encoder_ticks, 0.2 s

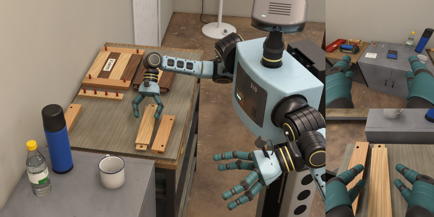R joints -24 34 34 116 86 -90 24, 367 -334 85, 34 64 -69, 88 -47 0, 63, tips 19 -40 131, 19 40 131, -19 40 131, -19 -39 131. L joints -11 49 67 141 -92 84 -87, 386 374 407, 90 -24 -38, -27 -96 -4, 112, tips 19 66 131, 19 -66 131, -19 -66 131, -19 66 131. Torso joints 752. Base. Camera 783 1071 1222, -26 -75 -60, -94 33 -1
1777,2432,2436,3368,3026,1027,2323,63,19,-40,131,19,40,131,-19,40,131,-19,-39,131,1920,2602,2813,3651,999,3009,1053,112,19,66,131,19,-66,131,-19,-66,131,-19,66,131,752,0,0,2048

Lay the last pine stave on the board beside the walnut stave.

1778,2414,2393,3341,2995,1062,2290,64,19,-40,131,19,40,131,-19,41,131,-19,-40,131,1920,2602,2813,3652,999,3009,1053,112,19,66,131,19,-66,131,-19,-66,131,-19,66,131,752,0,0,2048
